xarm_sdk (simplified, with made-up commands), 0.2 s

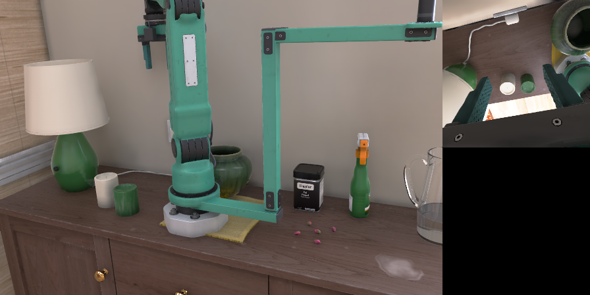R 218 222 1198, 0 0 -100, 0 -100 0, 69. Camera -884 -524 1332, 86 42 -30, 43 -90 -5
arm.set_servo_cartesian([217.8, 222.2, 1197.5, -180.0, 0.0, 0.2])
arm.set_gripper_position(531)

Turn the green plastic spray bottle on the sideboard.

arm.set_servo_cartesian([217.0, 173.0, 1197.5, -180.0, 0.0, 1.2])
arm.set_gripper_position(461)
